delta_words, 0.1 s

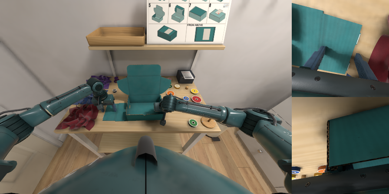R 98 503 384, -2 85 52, -100 0 -4, 9. L -240 512 381, 5 100 1, -100 5 -3, 70. Base. Head 0 46. Camera 528, 0 72 70, 100 0 0

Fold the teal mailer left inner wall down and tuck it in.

R right 3 down 8 near 2 tipaway 0 close 3 L down 4 tipaway 0 B500500500
